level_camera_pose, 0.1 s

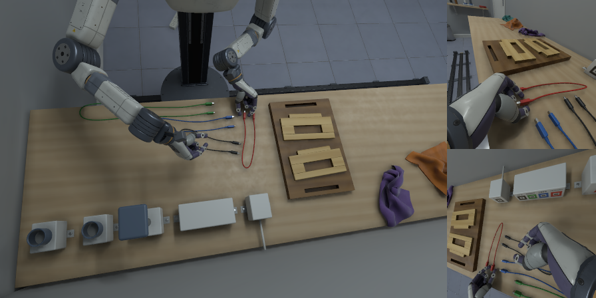R 33 769 264, 70 49 52, 11 64 -76, 7, tips 15 31 125, 16 63 125, 6 44 74, -10 40 66, -22 39 59. L 200 891 432, -3 72 -69, -100 0 5, 11, tips 15 -28 124, 15 -66 125, 6 -43 75, -10 -40 66, -21 -39 60. Base. Camera 907, 12 95 29, 99 -13 0
R508692316570549552511564424007t500500500i500500500m500500500r500500500l500500500 L550723358497572431400500505011t500500500i500500500m500500500r500500500l500500500 B500500500

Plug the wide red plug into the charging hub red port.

L550723358496572431400499505012r500500499
